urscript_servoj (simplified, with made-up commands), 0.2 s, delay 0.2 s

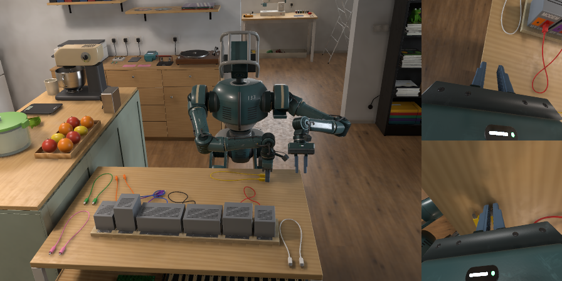R joints 70 -9 -83 82 70 -96 4, 356 140 14, -3 1 -100, 100 -9 -3, 8. L joints 53 62 -43 124 56 -87 48, 485 277 138, 56 -1 -83, -2 -100 0, 25. Torso joints 303. Base. Camera 1988 46 1020, -89 -10 -44, -9 100 -4
right: servoj([1.2165, -0.1578, -1.4550, 1.4297, 1.2234, -1.6741, 0.0688])
right: rq_move(237)
left: servoj([0.9170, 1.0820, -0.7589, 2.1601, 0.9837, -1.5224, 0.8431])
left: rq_move(198)
set_torso([0.303])
set_base([0.000, 0.000, 0.0000])

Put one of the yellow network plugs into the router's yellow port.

right: servoj([1.2267, -0.1588, -1.4444, 1.4356, 1.2323, -1.6865, 0.0727])
right: rq_move(255)
left: servoj([0.9216, 1.0712, -0.7544, 2.1520, 1.0041, -1.5211, 0.8360])
set_base([0.000, 0.000, 0.0001])
